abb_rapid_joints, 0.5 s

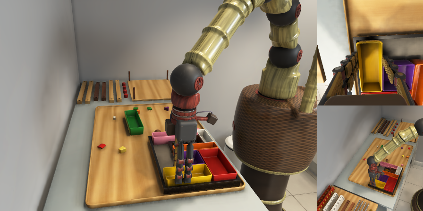R joints -54 36 24 70 0 50 35, 440 564 920, 0 0 -100, 33 -94 0, 57. Torso joints 247. Base. Camera 422 1164 1379, 13 -91 -39, -99 -15 3
MoveAbsJ [-54.0,36.2,24.0,69.7,-0.1,50.0,34.8], vmax, fine, tool0;
g_MoveTo 56.9;
Set_torso [247.4];
Set_base [0.0,0.0,0.0];

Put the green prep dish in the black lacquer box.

MoveAbsJ [-54.0,36.3,23.9,69.5,-0.1,50.1,34.7], vmax, fine, tool0;
g_MoveTo 71.9;
Set_base [-0.1,0.0,0.0];
